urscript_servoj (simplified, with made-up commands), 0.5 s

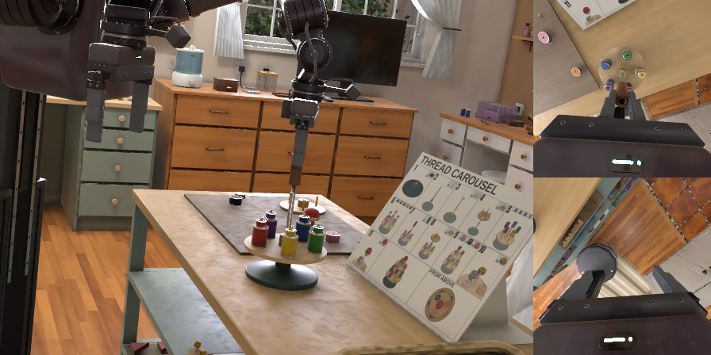R joints 6 127 -1 128 -70 32 131, 366 -354 339, -1 0 -100, 0 -100 0, 110. L joints 116 24 -117 97 -72 21 -8, 511 118 252, -1 1 -100, 20 -98 -1, 21. Torso joints 816. Base. Camera 914 -1335 542, -30 93 -22, 94 33 13
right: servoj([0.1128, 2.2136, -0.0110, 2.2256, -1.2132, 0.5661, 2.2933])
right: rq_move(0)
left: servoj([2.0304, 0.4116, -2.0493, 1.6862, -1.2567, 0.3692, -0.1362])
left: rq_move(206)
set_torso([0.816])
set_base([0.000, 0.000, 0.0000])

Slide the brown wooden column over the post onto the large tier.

right: servoj([0.1137, 2.2124, -0.0130, 2.2254, -1.2131, 0.5662, 2.2928])
left: servoj([1.9084, 0.3976, -2.0905, 1.6620, -1.1750, 0.2597, -0.1313])
left: rq_move(254)
set_base([0.000, 0.000, -0.0002])
